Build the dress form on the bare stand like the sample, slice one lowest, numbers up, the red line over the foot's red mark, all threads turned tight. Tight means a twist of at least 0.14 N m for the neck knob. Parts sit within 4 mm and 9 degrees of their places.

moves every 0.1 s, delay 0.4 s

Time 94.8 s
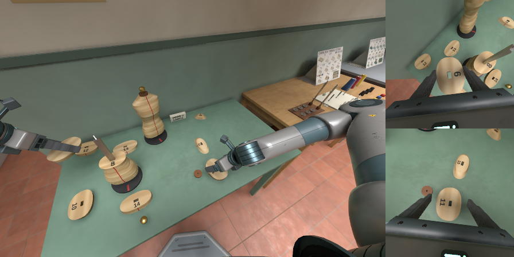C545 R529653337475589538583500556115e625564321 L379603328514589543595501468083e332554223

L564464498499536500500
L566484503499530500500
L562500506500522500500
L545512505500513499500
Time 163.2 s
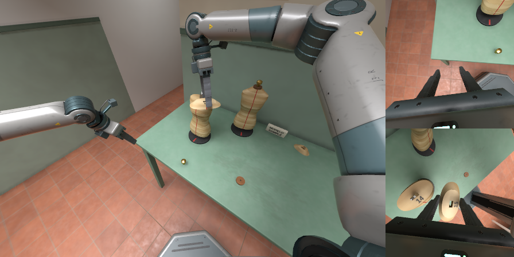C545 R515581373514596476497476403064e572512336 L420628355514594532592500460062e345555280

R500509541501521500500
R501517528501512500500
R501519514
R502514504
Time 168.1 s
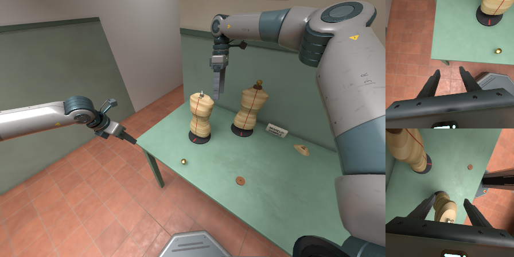C545 R534589389506597477466480408092e581517336 L420628355514594532592500460062e345555280

R573530484503463501500
R573530487503462501500
R572531489503462502500e559523462
R573531491503463502500
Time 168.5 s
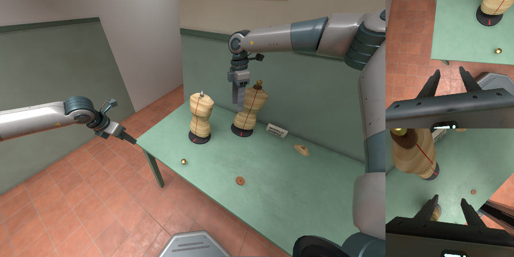C545 R560600380516598487512485402073e609518325 L420628355514594532592500460062e345555280

R572530493503463503500
R572529494503463503500
R571530495503462503500
R572530495503463503500e542538453
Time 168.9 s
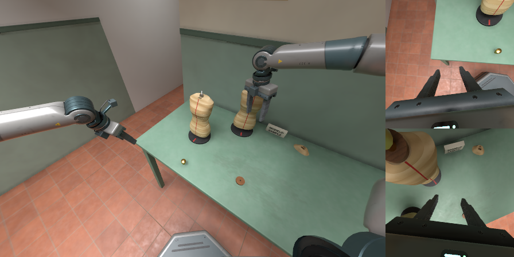C545 R583610376517599498552490415073e630526313 L420628355514594532592500460062e345555280

R572530495503463503500
R572529495502463503500
R571529495502462504500
R570529494501462504500
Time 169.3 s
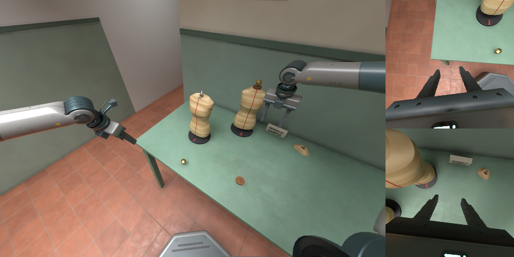C545 R607621374512599508583494444073e646536297 L420628356514594532592500460062e345555280

R570530493501462504500
R569531493501463504500
R567532493501465503500
R562533494500470503500e495511509
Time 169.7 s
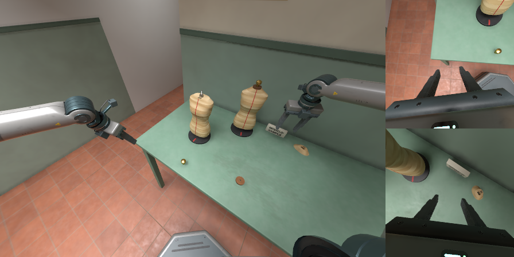C545 R630631373503599513599499483073e655546283 L420628356514594532592500460062e345555280

R555533495500477501500
R540530496500486500500
R523527497
R509518498
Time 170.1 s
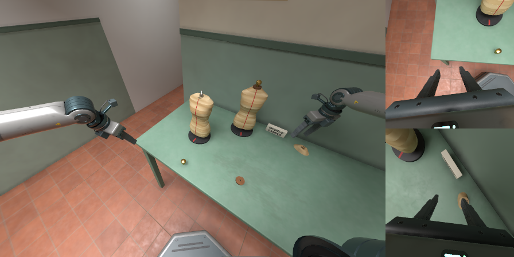C545 R650640371493599512598504519073e656551280 L420628356514594532592500460062e345555281

hold
hold
hold
hold
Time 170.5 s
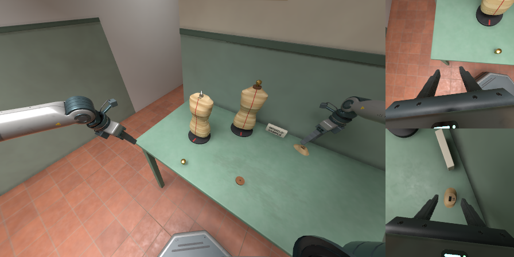C545 R665651369489599510592506539073e654554284 L420628356514594532592500460062e345555280

hold
R499498499
R497497500
hold
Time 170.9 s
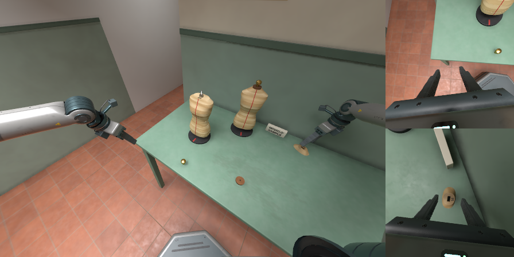C545 R666653369490599510592506539073e654555285 L420628356514594532592500460062e345555280

hold
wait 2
R498504499
R496511499
R495523500501499501500
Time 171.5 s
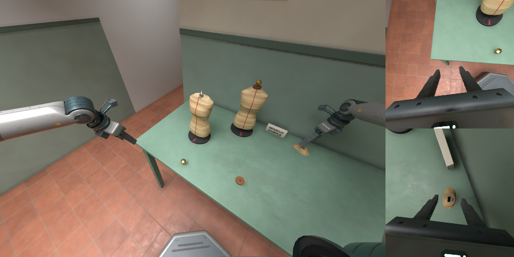C545 R665653370490599510592505539073e654555285 L420628356514594532592500460062e345555280

R496530500
R497530500
R498524499
R499514499
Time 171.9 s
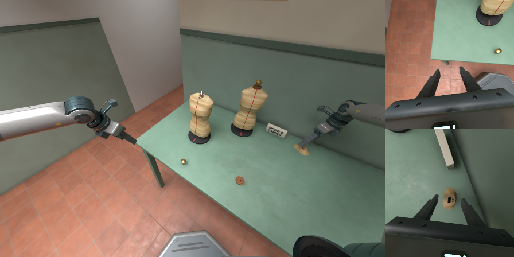C545 R665655370490599510592505539073e654556285 L420628356514594532592500460062e345555281

hold
hold
R499499499
R499499499500500500478
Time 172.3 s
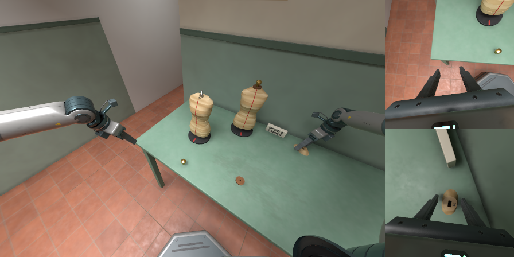C545 R664665370489599511591506540073e652560288 L420628356514594532592500460062e345555280

hold
hold
R499498499500500500497
hold
hold
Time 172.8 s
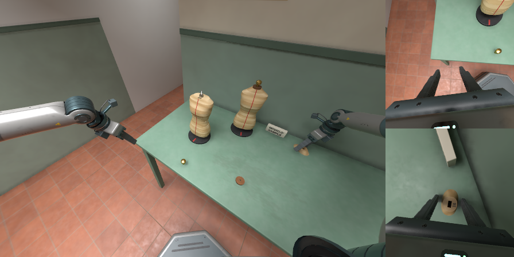C545 R664666370489599511591506540053e652561289 L420628356514594532592500460062e345555280

R498499499
R490499497500499500500
R479500493500498500500
R464500488500496500500
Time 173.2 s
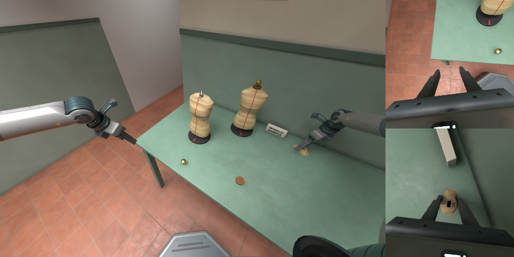C545 R664666370489599511591506540052e652561289 L420628356514594532592500460062e345555280

R451500484500495500500e506489490
R442500482500494500500e506491489
R437500481500494500500e504492493
R436500480500494500500e504499491
R435500480500494501500e502502495
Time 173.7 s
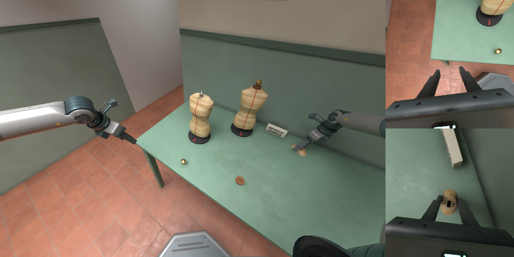C545 R657666368489599511590506542052e654559285 L420628356514594532592500460062e345555280

R435500480500494501500
R436500481500494501500
R436500481500494501500
R436500482500494501500
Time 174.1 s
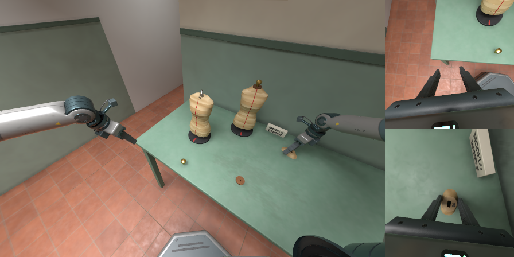C545 R637666363489599510587505548052e656557282 L420628356514594532592500460062e345555281

R435500482500494500500
R435500482500494500500e488499524
R435500482499494500500
R435500482499494501500
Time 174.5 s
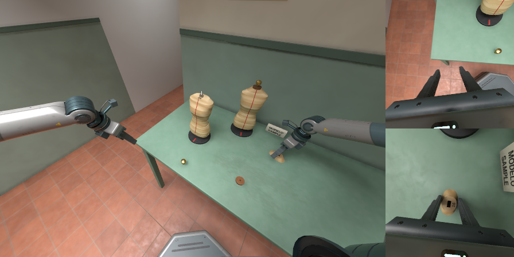C545 R617666357488599509584505554052e655558283 L420628356514594532592500460062e345555281

R435500483500494501500
R435500483500494501500
R435500483500494501500e475502537
R436500484500494501500
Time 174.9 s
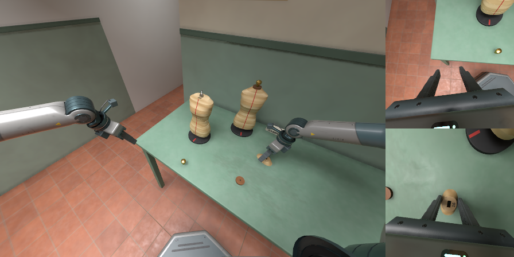C545 R598666352488599509581505559052e653557289 L420628356514594532592500460062e345555281

R436500483500494500500
R436500483500494500500
R436500481500494501500
R437500480500494501500e461508539
